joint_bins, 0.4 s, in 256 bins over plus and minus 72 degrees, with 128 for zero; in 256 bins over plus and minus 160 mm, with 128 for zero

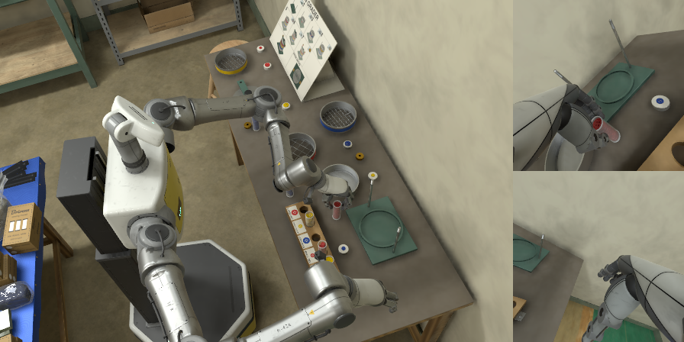R joints 75 94 -59 90 -87 66 -162, 622 -451 302, 0 0 -100, 100 0 0, 104, tips 9 -10 133, 25 112 135, 7 113 135, -11 113 131. L joints 68 30 -72 110 36 -90 88, 639 -21 73, 0 0 -100, -100 4 0, 25, tips 15 -30 134, 25 -72 135, 7 -71 135, -11 -44 71. Torso joints 650. Base. Camera 428 -920 1597, -2 58 -81, 99 -10 -10

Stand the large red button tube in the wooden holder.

128 128 128 128 128 128 128 255 128 128 128 128 128 128 128 128 128 128 128 128 128 128 128 128 128 128 128 18 128 122 126 128 130 127 128 132 126 128 128 127 128 128 128 128
